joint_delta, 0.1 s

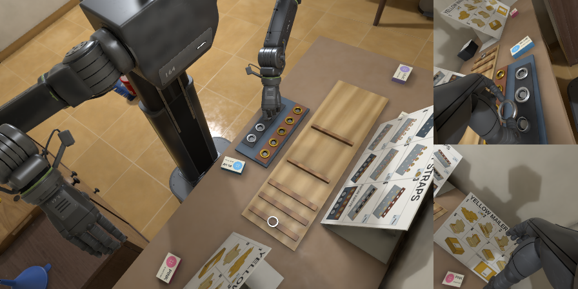R joints -67 66 95 135 88 -80 22, 329 -410 1196, 0 0 -100, 100 0 0, 81, tips 13 -10 103, 18 89 104, 3 90 105, -11 90 102, -24 88 86. L joints 9 69 -71 131 13 -32 26, 251 163 838, 1 0 -100, -57 82 -1, 18, tips 14 -17 91, 14 -59 92, 5 -37 53, -8 -36 47, -18 -35 43. Torso joints 820. Base. Camera 653 -321 1690, -46 28 -84, 72 67 -17

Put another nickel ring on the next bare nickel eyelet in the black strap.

L473502500463473542508485t500497499i501504499m500500500r500500501l500500500
